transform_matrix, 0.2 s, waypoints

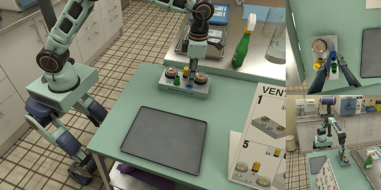R 581 182 948, 1 0 -100, 30 -95 0, 20. Base. Camera 691 -461 1452, -34 64 -69, 90 44 -3
matrix: 0.954 0.299 0.008 0.581 0.299 -0.954 0.000 0.182 0.008 0.002 -1.000 0.948; gripper: 0.020
base: 0.000 0.000 0.000

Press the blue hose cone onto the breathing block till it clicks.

matrix: 0.954 0.299 0.004 0.581 0.299 -0.954 -0.002 0.182 0.003 0.003 -1.000 0.938; gripper: 0.000
